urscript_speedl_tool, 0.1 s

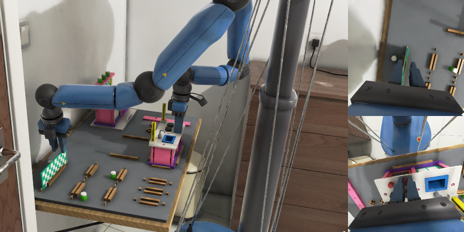R 62 662 1392, -1 100 0, -17 0 -99, 13. L -351 674 1208, 4 96 28, 98 1 -18, 22. Base. Camera 1536, 3 40 92, 100 -7 0

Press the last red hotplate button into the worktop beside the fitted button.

speedl(in_tool([0.000, 0.001, -0.030, 0.00, 0.00, 0.00]), a=5) # right
rq_move(255) # right
speedl(in_tool([0.000, 0.000, 0.000, 0.00, 0.00, 0.00]), a=5) # left
rq_move(197) # left
set_base([0.000, 0.000, 0.00])
